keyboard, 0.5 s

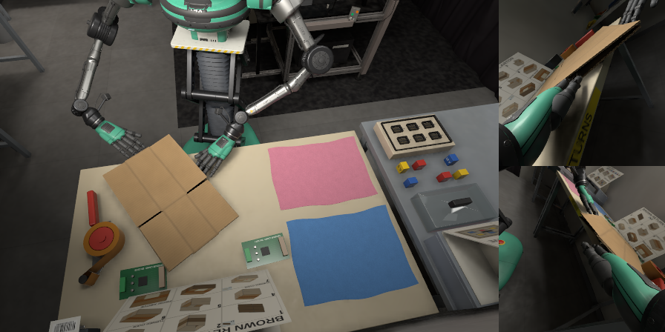R -498 949 659, 16 98 -9, 87 -18 -47, 30, tips 56 104 74, 27 143 97, 4 154 102, -18 145 97, -40 121 88. L -139 950 574, -18 96 -22, 64 29 71, 29, tips 56 -104 74, 27 -142 97, 4 -154 101, -17 -144 98, -39 -121 88. Base. Camera 1711, 0 86 51, 100 0 0

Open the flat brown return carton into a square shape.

R> d7 r1 s10 k1 e1 l1 L> x15 index 0 -2 -1
